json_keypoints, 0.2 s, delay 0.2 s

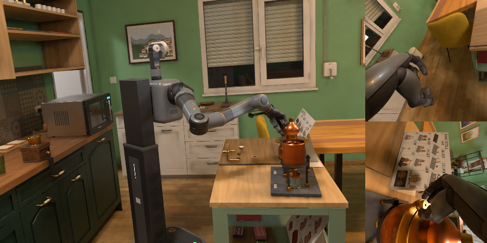R 378 -644 1008, 6 -48 -88, 99 15 -2, 26, tips 17 26 124, 25 68 125, 6 69 125, -13 40 62. L 521 351 1056, 0 0 -100, -100 9 0, 17, tips 17 -23 108, 26 -69 109, 6 -44 75, -13 -40 67. Base. Camera -1164 -1654 1464, 63 75 -20, 75 -65 -8
{"right": {"points": [371.3, -587.1, 1113.1, 355.5, -647.9, 1008.3, 400.9, -641.1, 1007.6], "thumb": [17.0, 26.0, 123.7], "index": [25.4, 68.2, 124.8], "middle": [5.6, 68.7, 125.2], "ring": [-13.2, 40.3, 61.9]}, "left": {"points": [521.0, 351.4, 1176.4, 502.4, 353.1, 1056.5, 539.1, 349.9, 1056.4], "thumb": [17.3, -23.3, 108.1], "index": [26.0, -69.2, 108.7], "middle": [5.6, -44.0, 74.7], "ring": [-13.1, -40.4, 66.5]}, "base": [0.0, 0.0, 0.000]}

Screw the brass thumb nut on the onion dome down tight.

{"right": {"points": [348.5, -596.2, 1110.8, 355.1, -657.4, 1005.2, 396.2, -635.1, 1005.2], "thumb": [17.0, 25.1, 123.7], "index": [25.1, 67.7, 124.8], "middle": [5.6, 68.7, 124.2], "ring": [-13.2, 40.3, 65.9]}, "left": {"points": [521.1, 351.1, 1176.3, 502.5, 353.0, 1056.4, 539.2, 349.7, 1056.3], "thumb": [17.4, -22.6, 108.1], "index": [26.0, -68.7, 108.6], "middle": [5.6, -44.0, 74.8], "ring": [-13.3, -40.2, 66.0]}}
